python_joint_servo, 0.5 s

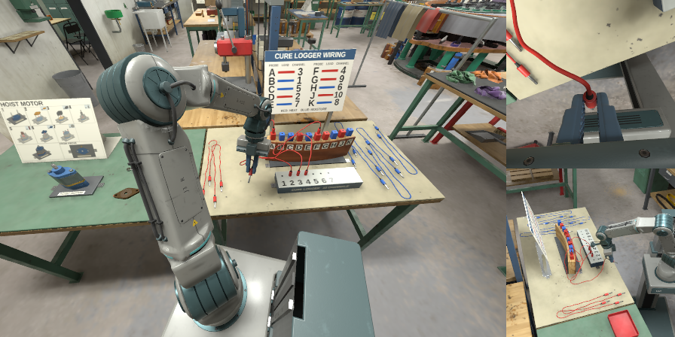R joints 47 27 -57 110 20 74 -21, 52 -378 176, 3 31 -95, -100 4 -2, 12. Torso joints 529. Base. Head -77 47. Camera -59 74 680, 15 -66 -73, -97 -22 0
arm.servo_j([0.818, 0.465, -0.988, 1.927, 0.349, 1.298, -0.367])
arm.gripper.move(0.012)
torso.move(0.529)
base.move(0.000, 0.000, 0.000)
head.move(-1.344, 0.821)

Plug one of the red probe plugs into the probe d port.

arm.servo_j([0.970, 0.392, -0.995, 1.806, 0.425, 1.087, -0.542])
arm.gripper.move(0.000)
